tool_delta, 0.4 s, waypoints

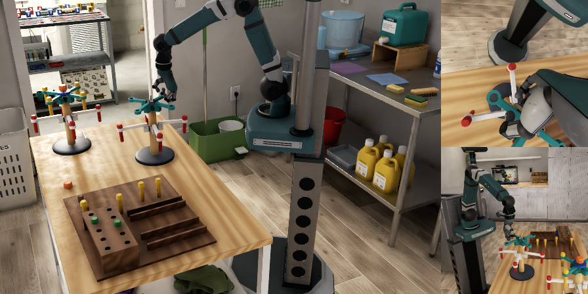R -251 720 1859, -54 79 28, 70 61 -37, 19, tips 17 23 106, 17 71 107, 6 43 74. Base. Camera 978, 0 46 89, 100 0 0

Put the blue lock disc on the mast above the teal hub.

R500500486500499499501t500500500i500500500m500500500 B500500500
